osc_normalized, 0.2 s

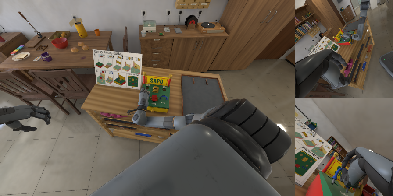R 545 -304 982, 63 -67 -40, 26 -29 92, 0, tips 16 37 107, 25 53 109, 6 45 64, -14 43 56. L 515 256 1157, -2 0 -100, -17 98 0, 35, tips 17 -21 123, 26 -72 125, 6 -73 124, -15 -73 121. Base. Head -33 54. Camera 111 -40 1598, 49 -32 -81, -55 -84 0

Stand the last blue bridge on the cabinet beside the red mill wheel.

[-0.005, 0.004, -0.018, 0.000, 0.000, 0.000, 1.00, 0.000, 0.000, 0.000, 0.000, 0.000, 0.000, 0.000, 0.000, 0.000, 0.000, 0.000, 0.000, 0.000, 0.000, 0.000, 0.000, 0.000, 0.000, 0.27, 0.000, 0.000, 0.000, 0.000, 0.000, 0.000, 0.000, 0.000, 0.000, 0.000, 0.000, 0.000, 0.000, 0.000, 0.000, 0.000, 0.000]
